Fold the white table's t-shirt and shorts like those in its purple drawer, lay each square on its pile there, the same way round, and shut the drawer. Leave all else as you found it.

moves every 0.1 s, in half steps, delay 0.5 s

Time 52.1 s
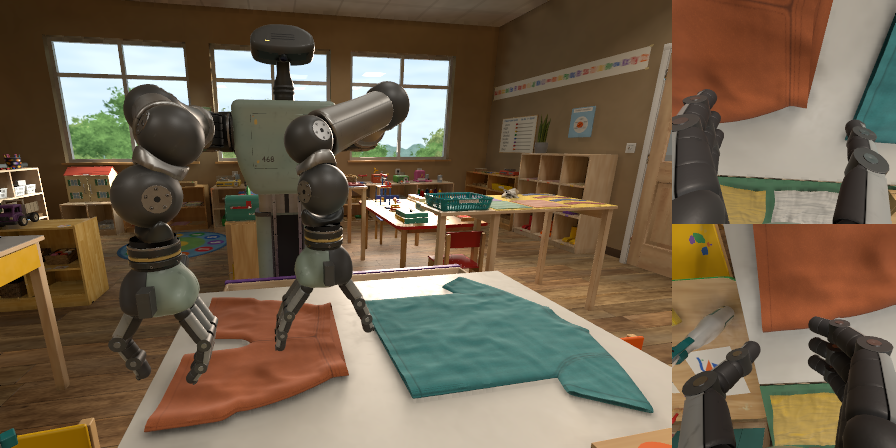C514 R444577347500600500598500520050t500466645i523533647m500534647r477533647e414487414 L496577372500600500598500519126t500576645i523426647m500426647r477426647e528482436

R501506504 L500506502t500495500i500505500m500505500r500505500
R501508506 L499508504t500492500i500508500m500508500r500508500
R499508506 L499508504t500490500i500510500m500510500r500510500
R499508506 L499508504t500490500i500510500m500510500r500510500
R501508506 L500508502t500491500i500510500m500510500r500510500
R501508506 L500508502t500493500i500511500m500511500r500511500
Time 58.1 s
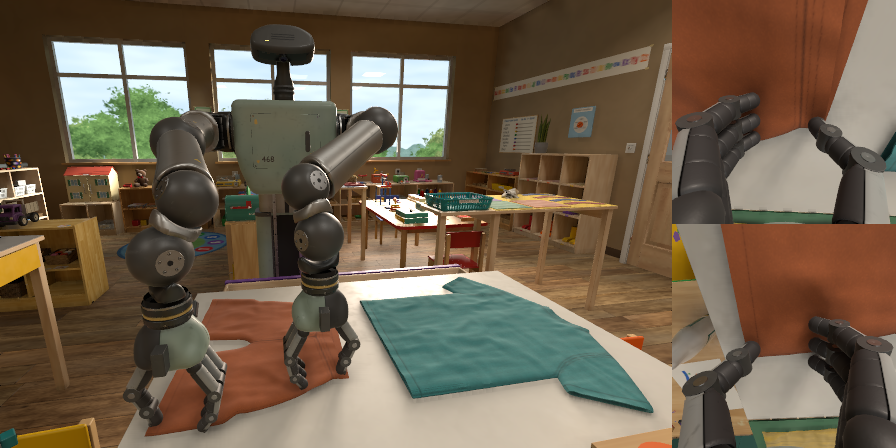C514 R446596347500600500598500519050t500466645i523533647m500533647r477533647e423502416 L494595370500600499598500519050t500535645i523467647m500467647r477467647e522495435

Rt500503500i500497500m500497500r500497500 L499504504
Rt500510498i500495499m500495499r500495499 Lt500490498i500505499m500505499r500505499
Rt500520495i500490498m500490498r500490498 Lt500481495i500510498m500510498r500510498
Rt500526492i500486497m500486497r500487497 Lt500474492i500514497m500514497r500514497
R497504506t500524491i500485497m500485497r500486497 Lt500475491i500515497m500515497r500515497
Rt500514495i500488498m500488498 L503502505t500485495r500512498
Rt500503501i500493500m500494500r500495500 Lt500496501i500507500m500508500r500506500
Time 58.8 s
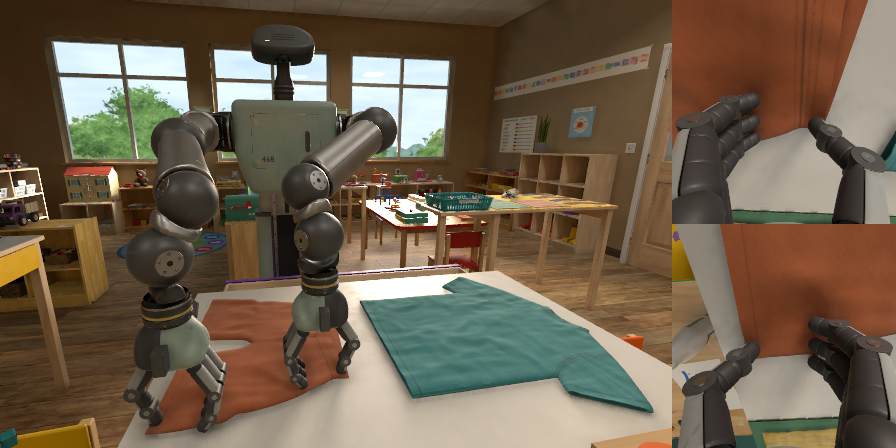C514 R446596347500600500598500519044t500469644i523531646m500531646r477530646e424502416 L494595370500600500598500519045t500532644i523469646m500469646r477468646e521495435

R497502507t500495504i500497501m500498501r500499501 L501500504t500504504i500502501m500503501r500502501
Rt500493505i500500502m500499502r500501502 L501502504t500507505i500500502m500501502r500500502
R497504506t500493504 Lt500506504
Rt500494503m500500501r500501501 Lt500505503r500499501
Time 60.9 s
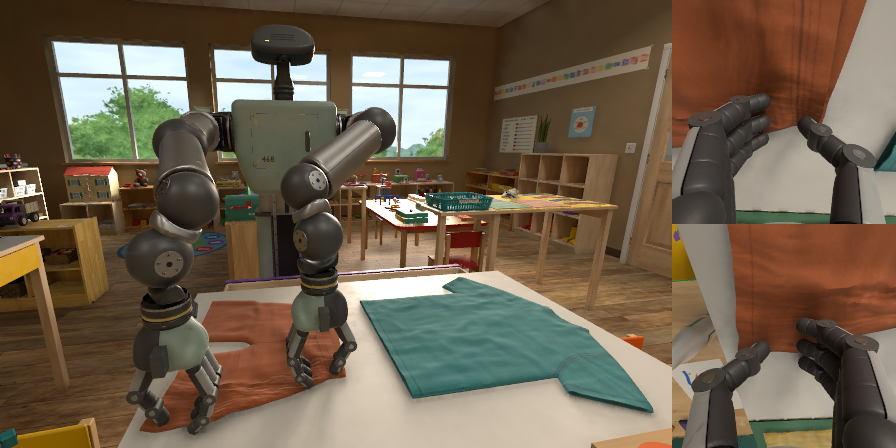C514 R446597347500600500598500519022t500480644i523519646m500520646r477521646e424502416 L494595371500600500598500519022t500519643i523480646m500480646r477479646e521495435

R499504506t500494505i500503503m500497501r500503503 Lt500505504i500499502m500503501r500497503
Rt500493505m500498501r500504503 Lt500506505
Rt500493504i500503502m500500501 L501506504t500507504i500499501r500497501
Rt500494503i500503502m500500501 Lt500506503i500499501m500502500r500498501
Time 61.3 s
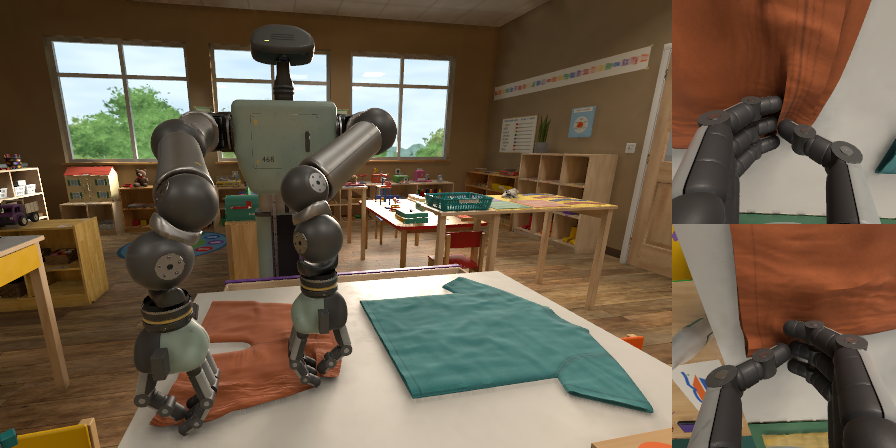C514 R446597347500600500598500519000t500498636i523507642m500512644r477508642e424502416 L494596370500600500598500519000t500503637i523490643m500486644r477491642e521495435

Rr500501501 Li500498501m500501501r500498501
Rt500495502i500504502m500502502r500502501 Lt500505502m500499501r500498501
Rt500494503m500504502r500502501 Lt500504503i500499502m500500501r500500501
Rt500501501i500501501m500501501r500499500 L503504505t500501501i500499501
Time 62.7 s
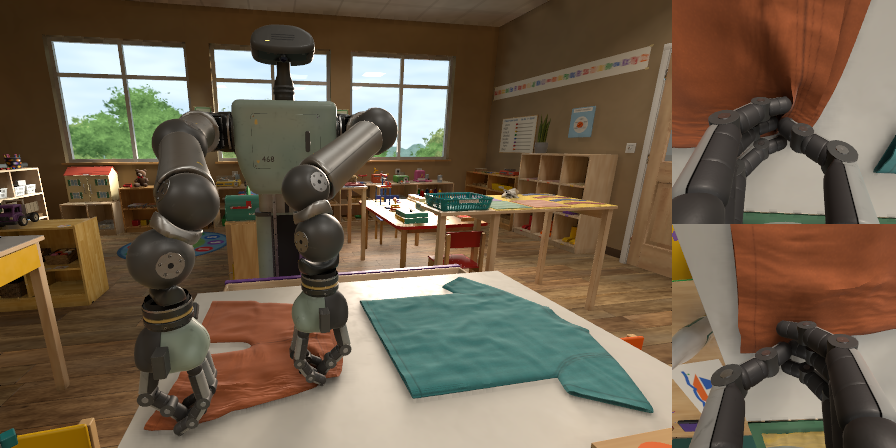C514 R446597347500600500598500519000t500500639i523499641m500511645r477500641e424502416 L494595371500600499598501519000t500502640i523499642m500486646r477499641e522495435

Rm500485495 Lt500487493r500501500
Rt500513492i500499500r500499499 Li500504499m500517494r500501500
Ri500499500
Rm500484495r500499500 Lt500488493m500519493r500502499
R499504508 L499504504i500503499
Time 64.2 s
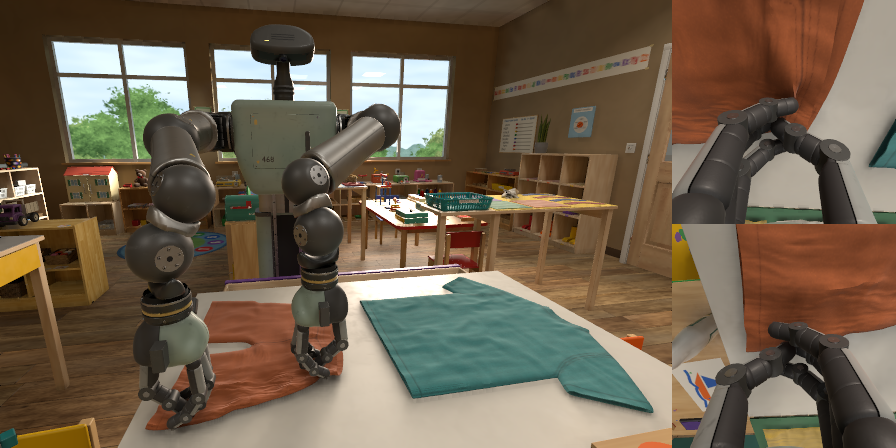C514 R446595347500600500598500519000t500503639i523495641m500512647r477496641e421500415 L494593371500600500598500519000t500496639i523504641m500487648r477504641e523493435

R495472515500522500500t500465506i500538506m500520500r500537506 L502476509500480500500t500534506i500462506m500481499r500463506
R493468515500524500500t500460505i500540504m500528500r500540504 L502476511500478500500t500546506i500460504m500474499r500460504
R495478515500526500500 L502484511500474500500m500477500
R497492514500530500500t500477500i500516499m500515499r500516499e493494497 L502494509500470500500i500484500m500486500r500484500
R497500514500532500500m500506499 L500500508500468500500m500493500
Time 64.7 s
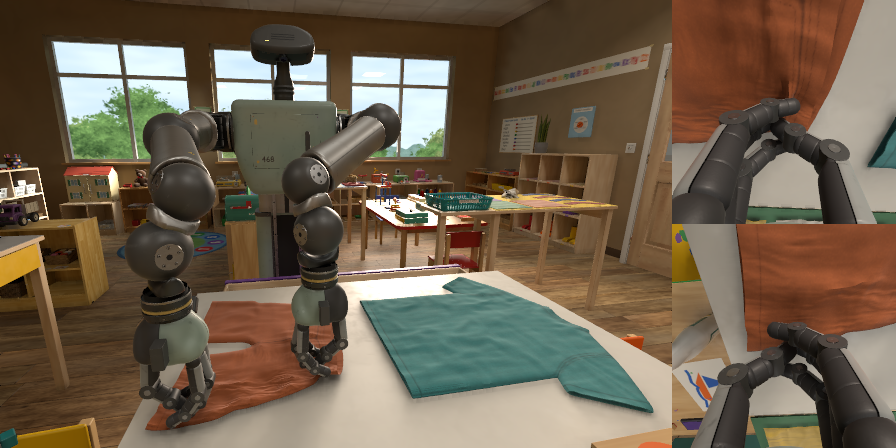C514 R446593347500600500599500515000t500503639i523496641m500513648r477497642e419498415 L494592371500600500598500522000t500496639i523504641m500487648r477503642e525492435

R498498512500532500500t500493500i500504500 L502500511500466500500
R496498511500534500500r500501500 L502498511500466500500
R496500511500534500500 L500498510500468500500
R496500511500532500500e498500500 L502500511500468500500
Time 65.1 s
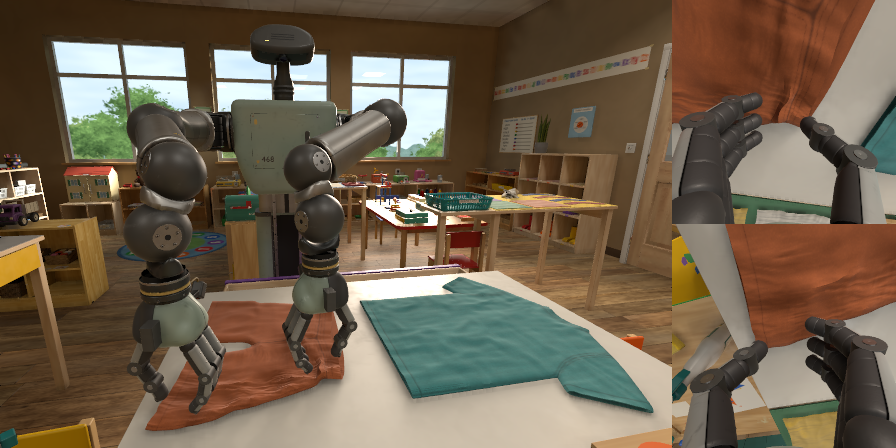C514 R445589350500600500600500493057t500464645i523537647m500539647r477538647e413495414 L494588373500600500591500543058t500538645i523462647m500462647r477462647e527491436

R496500511500532500500e498498498 L502500511500466500500e498498498
R496498509500534500500 L502500509500466500500e496492499
R498498510500534500500e502500500 L500498508500468500500e496504499
R498500512500532502500e502500500 L500500510500468500500e498508498
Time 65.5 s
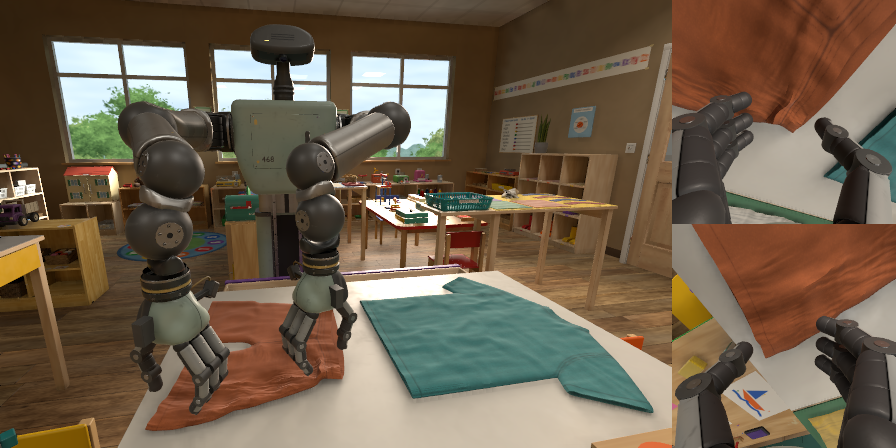C514 R445589351500600500595500468066t500457645i523541647m500541647r477541646e410495413 L495588374500600500577500564065t500542645i523459647m500459647r477459647e529493436

R498498510500532502500e498502500 L502500511500466500500
R496500511500532500500e498504500 L502498511500468500500e500498500
R496498509500534500500e500500498 L502498511500468500500
R498496510498534500500e498500500 L501496506498468500500
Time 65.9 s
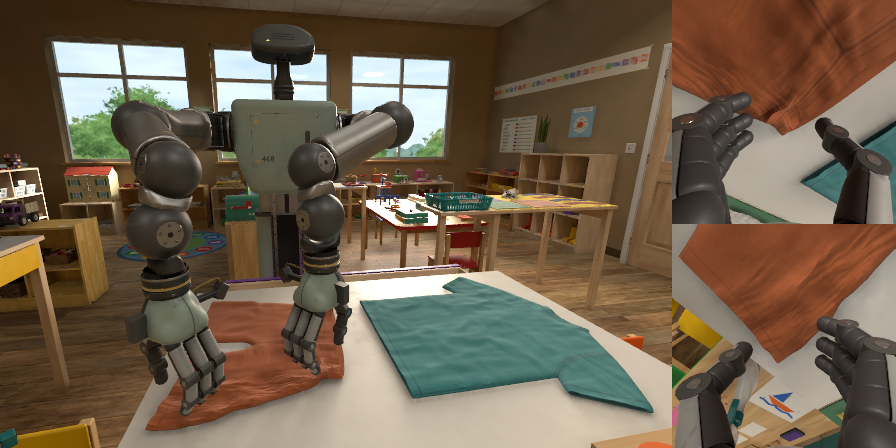C514 R444589353500600500584500445066t500457645i523541647m500541647r477541647e407494413 L495588375500600500558500581065t500542645i523459647m500459647r477459647e531492436

R498502512500532500500e500510500 L502504511500466500500
R497498507500532500500e502500500 L502498509500466500500e494496497
R496502511500532500500e500502500 L500502510500468500500e498494500
R498500510500534500500e500500498 L500498508500468500500
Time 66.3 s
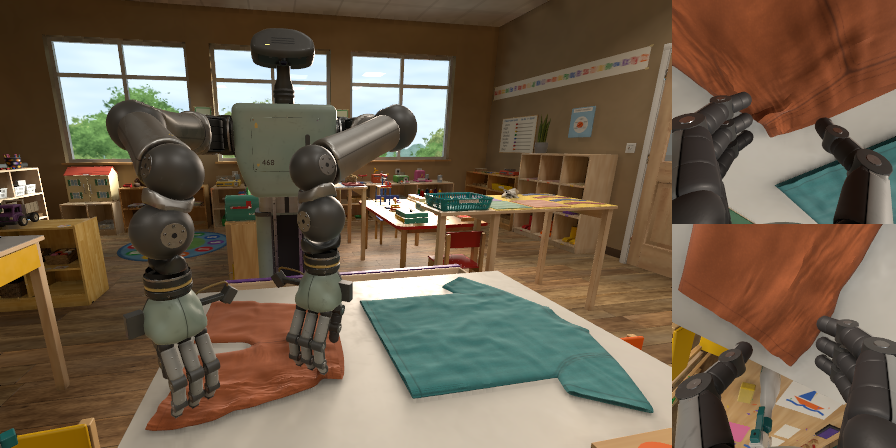C514 R443589354500600500567500426066t500457645i523541647m500541647r477541647e405493413 L495588377500600500536500593065t500542645i523459647m500459647r477459647e533492436

R498500510500534500500e502504498 L500500510500466500500
R498496510500532500500e500504498 L500498508500468500500
R496496509498532500500e500498500 L502496509500468500500
R496502509500524500500e502498500 L502500509500476500500e498512498
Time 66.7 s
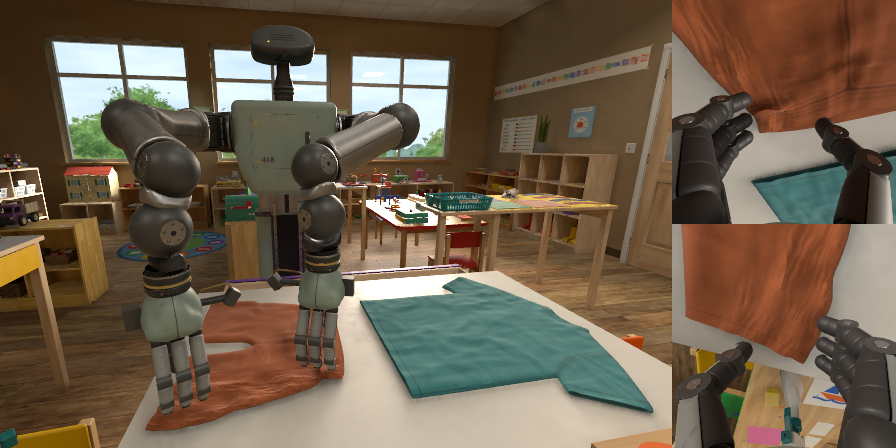C514 R443589355500600500550500413066t500457645i523541647m500541647r477541647e403493413 L495589378500600500515500599065t500542645i523459647m500459647r477459647e534491436

R499500506500512500500
L501502504500498500500
hold
hold
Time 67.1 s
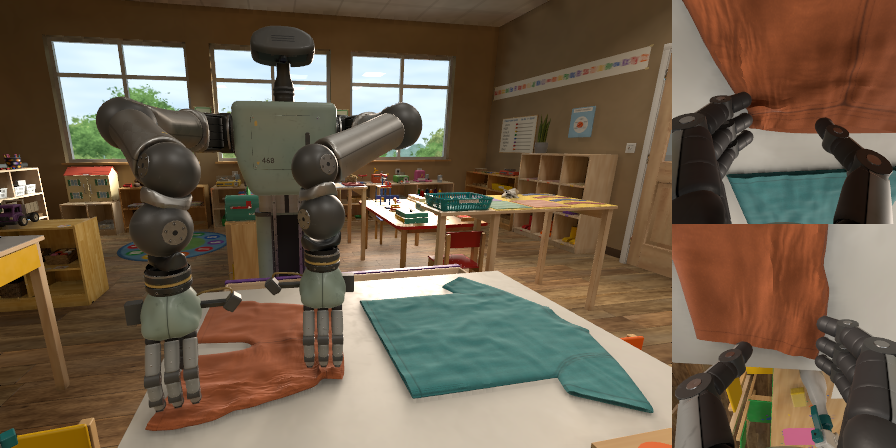C514 R442589357500600500526500404066t500457645i523541647m500541647r477541647e401492413 L495589379500600500490500599065t500542645i523459647m500459647r477459647e535492437

hold
hold
R502500500
hold
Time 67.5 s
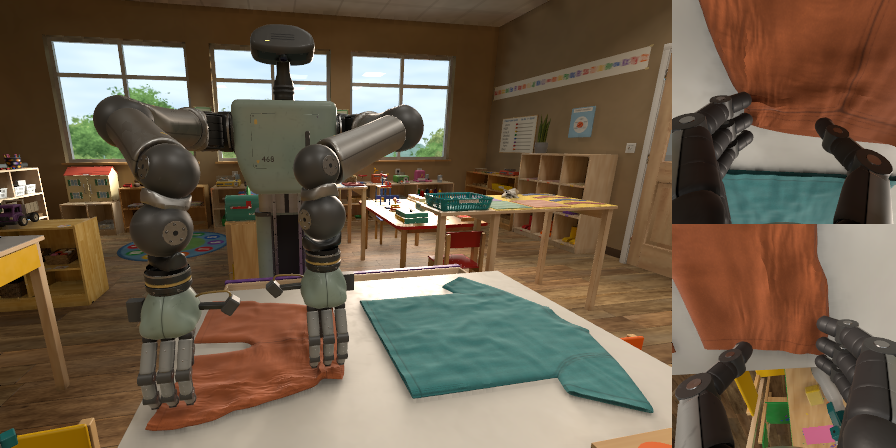C514 R442589357500600500518500402066t500457645i523541647m500541647r477541647e400492413 L495589380500600500482500598065t500542645i523459647m500459647r477459647e536494437

hold
hold
R501500492t500502500i500498500m500498500r500498500 L501500492500494500500t500498500i500502500m500502500r500502500
R504500480t500506500i500494500m500494500r500494500 L504502480498490500500t500495500i500506500m500505500r500505500
R504502476t500509500i500491500m500491500r500495500 L505504474498488500500i500505500
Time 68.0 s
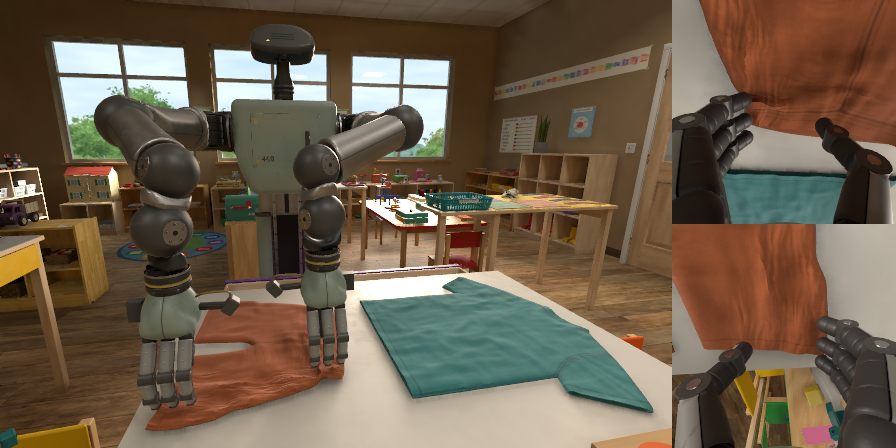C514 R442590357500600500518500402066t500457645i523541647m500541647r477541647e401492413 L495589380500600500482500598065t500542645i523459647m500459647r477459647e536494437

R504502476t500505500i500495500m500495500r500495500 L503504474500488500500t500495500i500505500m500505500r500505500
R503502476t500505500i500495500m500495500r500495500 L503504476500488500500t500495500i500505500m500505500r500505500
R502502478t500504500i500497500m500496500r500495500 L502502478500488500500t500495500i500505500m500505500r500505500
R502506490i500498500m500498500r500499500 L502504488t500499500i500501500m500501500r500501500
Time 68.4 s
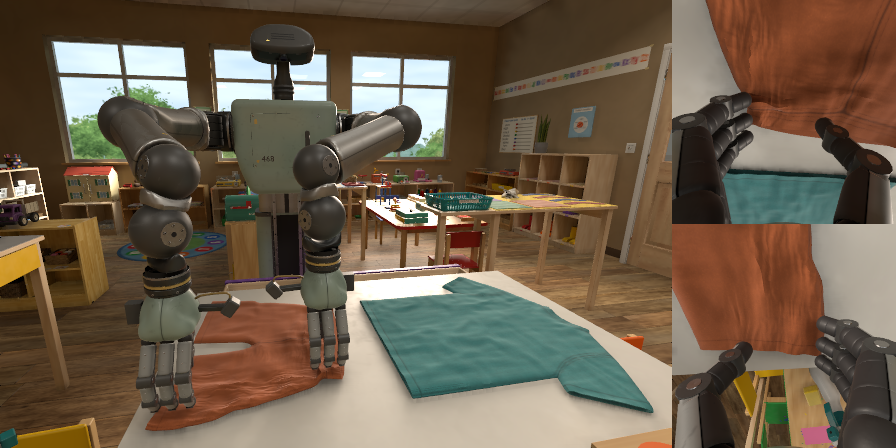C514 R443590354500600500518500402061t500460645i523538647m500538647r477538647e404493413 L496590377500600500477500597061t500540645i523462647m500462647r477462647e534494436

R502510500t500512497i500493499m500494499r500495499 L502510498t500492499i500504499m500504499r500505499
R499512506t500502500i500499500m500499500r500499500 L501512504t500498500i500502500m500502500r500502500
R499512506t500499500r500498500 L501512504t500495499i500503499m500503499r500504499
Rt500496501 L501506504t500501500i500501500m500501500r500500499
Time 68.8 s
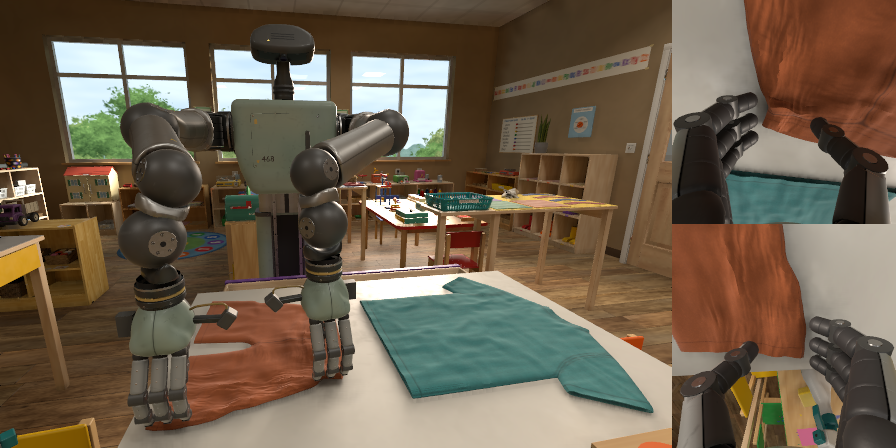C514 R443591348500600501518501402050t500465645i523533647m500533647r477533647e415496414 L496591371500600500469500595052t500536645i523467647m500466647r477466647e526497436

Ri500501500 Li500499500r500499500
R499498508 L501496504498498500500t500501500i500499500m500499500r500499500
hold
L501498504
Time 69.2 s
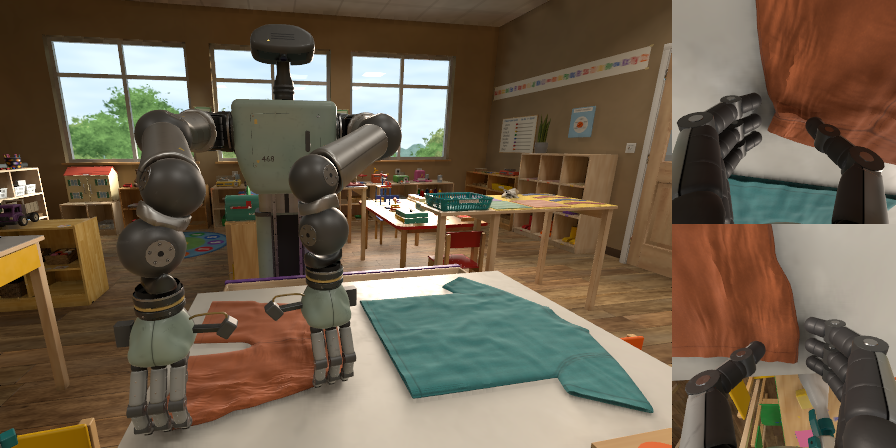C514 R443594348500600500518500402044t500469645i523530647m500530647r477531646e418499415 L496594371500600500468500595044t500532645i523470646m500469646r477470647e524499435

R499498506
hold
L499500504
R499500506 L499502504
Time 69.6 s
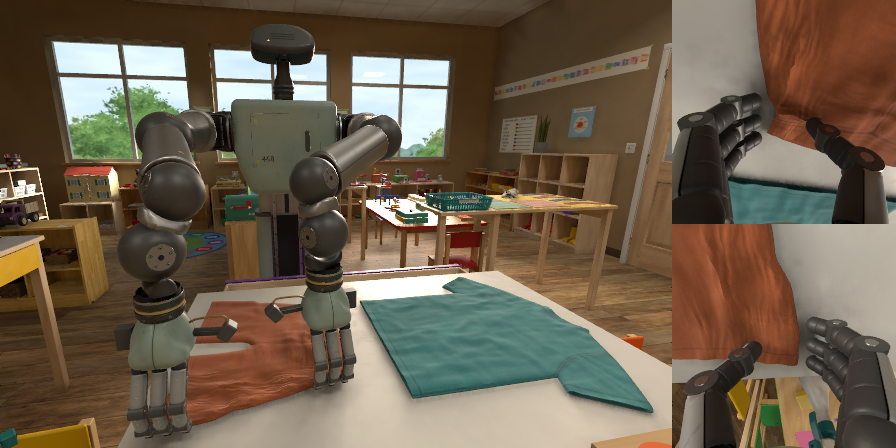C514 R443595348500600500518500402045t500468645i523531647m500531647r477531646e418499414 L496594371500600500468500595045t500532645i523469646m500469646r477469646e525499436

R499504506 L501502504
R499504508 L501502504
R500502508 L501504504
R499502506 L501504504
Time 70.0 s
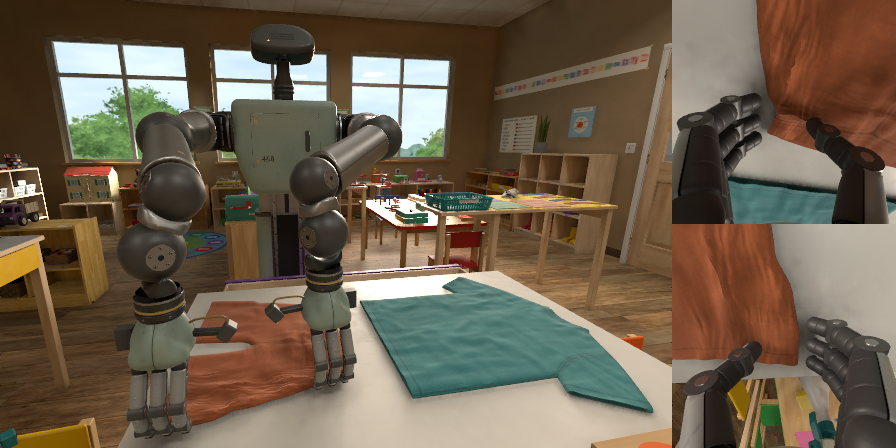C514 R443595348500600500518500402045t500468645i523531647m500531647r477531646e418499415 L496594371500600500468500595046t500532645i523469646m500469646r477469646e524499436

R499504506 L501504504
L501504504
R500504508 L501504504
hold
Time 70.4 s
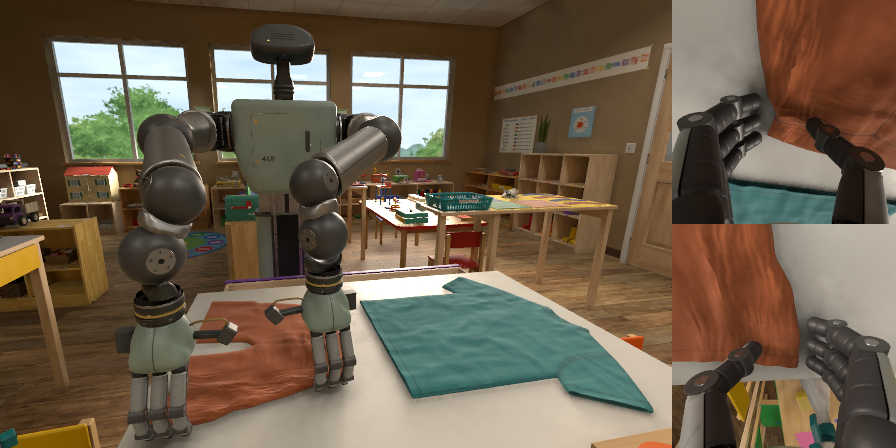C514 R443596348500600500518500402045t500468645i523531647m500531647r477531646e418500415 L496595371500600500468500595046t500532645i523469646m500469646r477469646e524499436

R499504506 Lt500500501
L501504504
Lt500501501
hold
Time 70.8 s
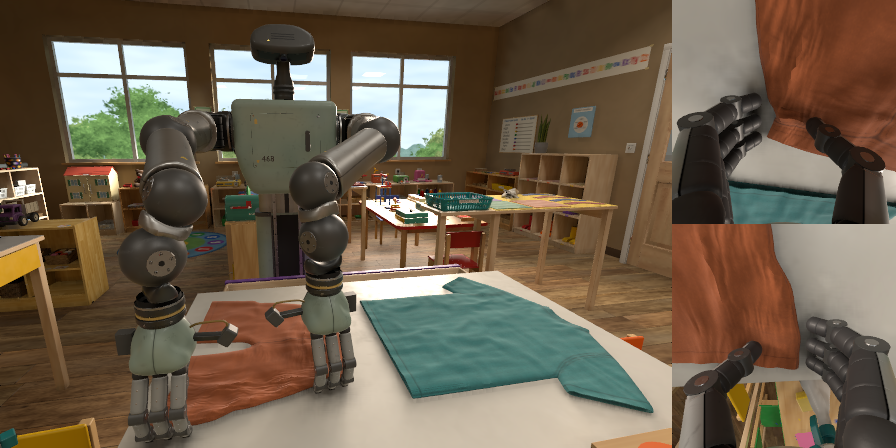C514 R443596348500600500518500402045t500468645i523531647m500531647r477531646e419501415 L496595371500600500467500595046t500532644i523469646m500469646r477469646e523500436

Rt500498501
Rt500500501m500499500 L501504506t500498500i500503500m500503500r500502500
R499504508t500505500i500497500m500497500r500497500 L500504508t500495499i500502500m500502500
R498504512t500512497i500493499m500493499r500494499 L500504510t500499500i500501500m500501500r500501500
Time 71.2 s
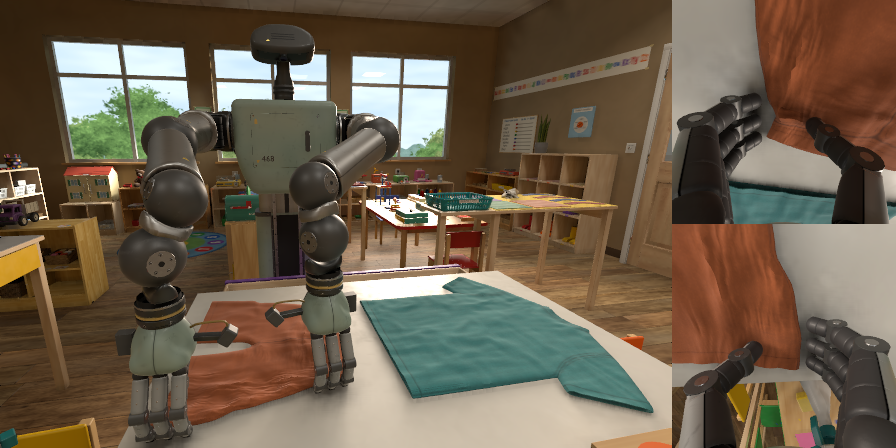C514 R443596348500600501518501402045t500468645i523531647m500531647r477531646e420501415 L496595371500600500467500595046t500532645i523469646m500469646r477469646e523500436

R498502512t500521493i500488497m500488497r500489497 L500504510t500497500i500503500m500503500r500504500
R498502510t500521493i500488497m500488497r500488497 L500504508t500497501i500504500m500505500r500505500
R499500508t500522492i500487497m500486497r500486497 L500504508t500497501i500504500
R498500510t500516494i500489498m500489498r500489498 L502504511t500497501i500504500m500504500r500505500
R500500510t500510497i500491499m500491499r500491499 L502504511t500496500i500504500m500504500r500505500
R498502510t500505500i500494500m500493499 L502504511t500496500i500504500m500504500r500505500
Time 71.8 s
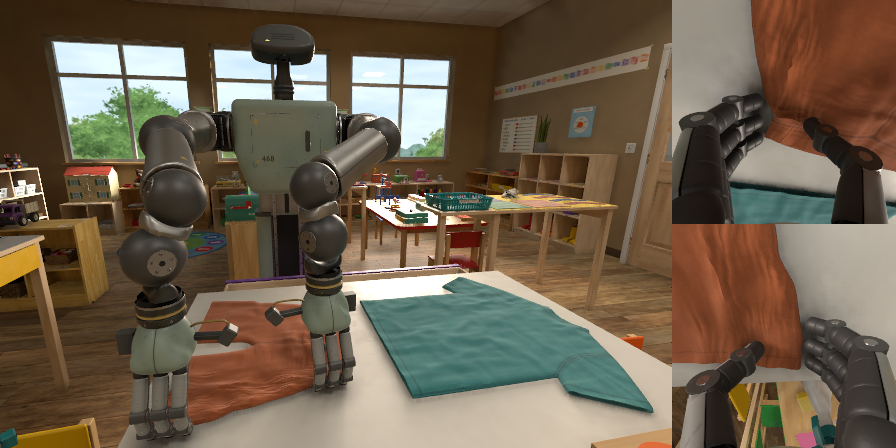C514 R443597349500600501518501402030t500477643i523525646m500525646r477525645e417500415 L496595372500600500468500595040t500529644i523471646m500471646r477471646e525500436

R498504510500498500500t500499503i500498501m500495500r500499501 L502504511i500504500m500504500r500504500
R498504510t500496504i500501502m500496500r500501502 Lt500500501i500501500m500500501r500501500
Rt500494504m500497500r500502502 Lt500490497i500506498m500505498r500506498
Rt500494504i500502502m500498501r500502502 Lt500481493i500511497m500511497r500511497
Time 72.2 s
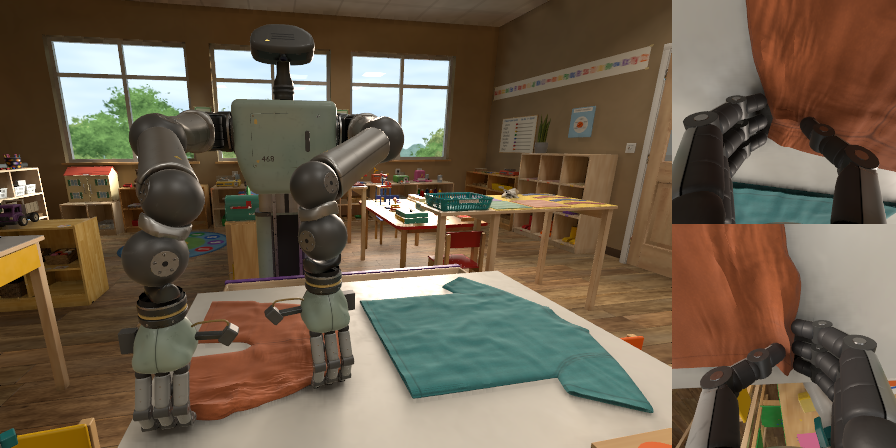C514 R443597350500600500518500402002t500495637i523513643m500515644r477513643e414500414 L496595373500600500467500595031t500525644i523475646m500475646r477476646e527500436

Rt500494503m500499501 Lt500477490i500513496m500513496r500513496
Rt500495503i500502501r500502501 Lt500484493
Rt500495503r500501501 Lt500494499i500504500m500504500r500505500
Ri500503501m500500501 Lt500501502i500500501m500503500r500500501
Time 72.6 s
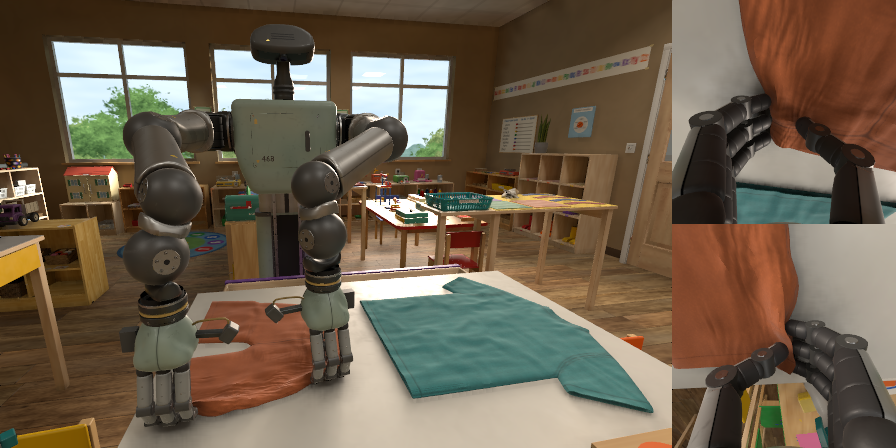C514 R443597350500600500519500402002t500494640i523511644m500514645r477511644e412499414 L496595374500600500468500595025t500521644i523478646m500478647r477480646e528500436

Rt500495503r500501501 Lt500503503i500498502
Lt500504503m500502500r500499501
Lm500501500r500499501
Lt500504502i500499501r500499501
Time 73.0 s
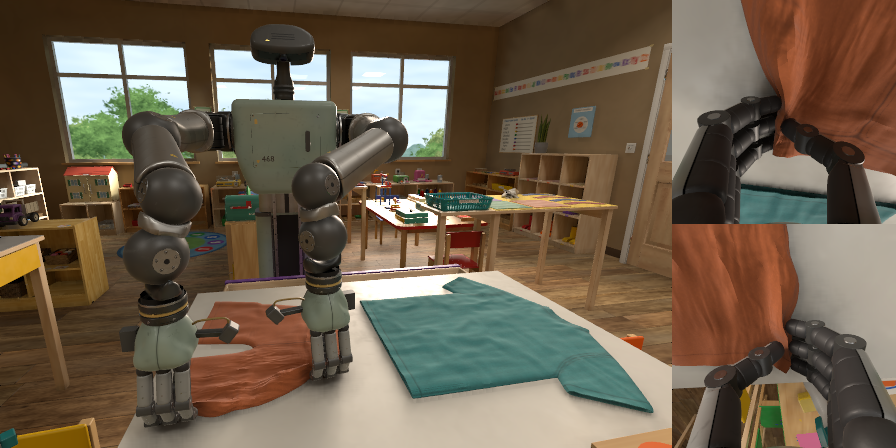C514 R443597350500600500519500402004t500491642i523511645m500513645r477512645e412499414 L496596374500600500468500595001t500506638i523490643m500486644r477491643e528500436

L499500504t500505503i500498501m500500501r500499501
Ri500500501 Lt500504502i500499501
Rt500500501i500498500m500497500r500498500 Lt500499500i500502500m500503500r500502500
Rt500505498i500495499m500495499r500495499 Lt500493497i500505498m500506498r500506498
R499508508t500509496i500493498m500493498r500493498 Lt500491497i500506498m500507498r500507498
Rt500509496i500493498m500493498r500494498 Lt500492497i500505498
Rm500493498 Lt500492497i500504499m500507498
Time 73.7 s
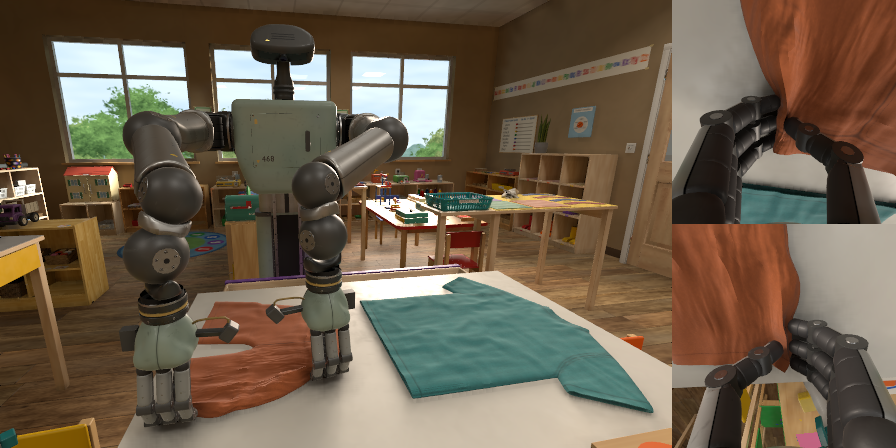C514 R443597350500600500519500402005t500490643i523513646m500512646r477513646e412499414 L496596374500600499467501595005t500510642i523487646m500487646r477489646e528500436

Rt500508497r500497499 Lr500503499
Rm500492498
Ri500498499 Lr500503499
Li500503499m500508497
Ri500497499
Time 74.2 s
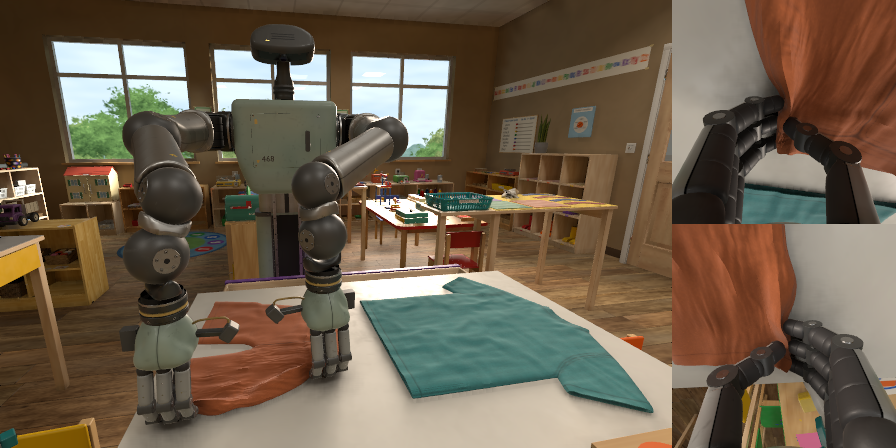C514 R443597350500600500519500402000t500493642i523506644m500511646r477506644e412499414 L496596374500600500467500595002t500507642i523492644m500488646r477494645e528500436

hold
R499502508t500508496r500498499 L499496504
R499496508 L499490504
R498488510m500491497 L501482506
R498478512m500490497 L500476508t500492496
R497470514r500499500 L500470510
R498468512 L500468512
R498478510t500508497 L499478508e498486500
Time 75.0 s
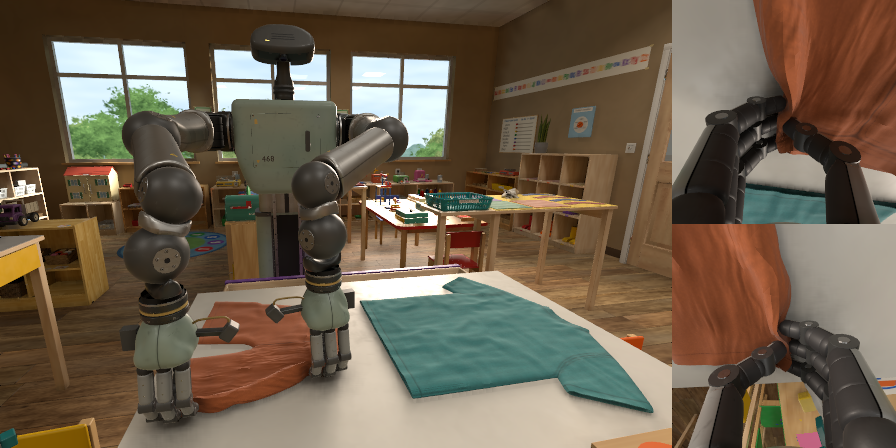C514 R443597351500600500519500402000t500494642i523505644m500512646r477505644e411499414 L496595374500600500467500595002t500507642i523493644m500488646r477495644e528499436

L501492504e491490496
Rr500499500 Le491498496
R502498502i500498500
Rt500508496m500489496r500498500
